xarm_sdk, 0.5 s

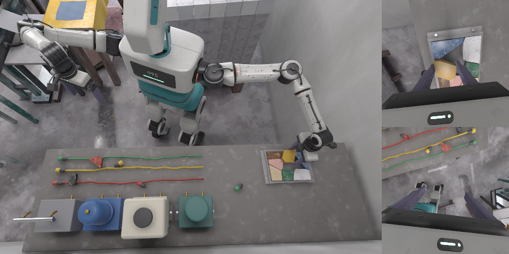R 330 -220 325, 0 0 -100, 0 -100 0, 128. L 138 738 50, 0 0 -100, 91 42 0, 67. Camera 621 348 1120, -37 -13 -92, -37 93 2
right.set_servo_cartesian([329.8, -219.5, 325.2, 180.0, 0.0, 0.0])
right.set_gripper_position(850)
left.set_servo_cartesian([138.0, 737.7, 50.4, 179.8, 0.1, 114.8])
left.set_gripper_position(448)

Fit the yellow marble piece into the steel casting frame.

right.set_servo_cartesian([329.8, -219.8, 325.1, 180.0, 0.0, 0.0])
left.set_servo_cartesian([137.8, 738.0, 39.8, 179.8, 0.1, 114.8])
left.set_gripper_position(382)
